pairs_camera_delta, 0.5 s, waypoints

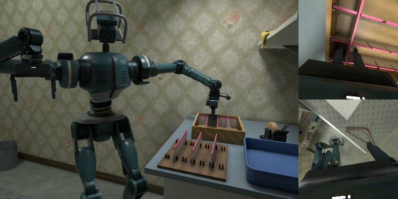R -416 -10 758, -2 98 18, -86 8 -51, 110. L 402 116 1313, -1 98 17, -31 16 -94, 30. Base. Camera 1180, 2 -98 -18

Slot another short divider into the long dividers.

L: position x=-11 y=-58 z=-30 rotation rx=+0.1 ry=+3.2 rz=+0.9 | base forward=+0 left=+0 turn_left=+0.0
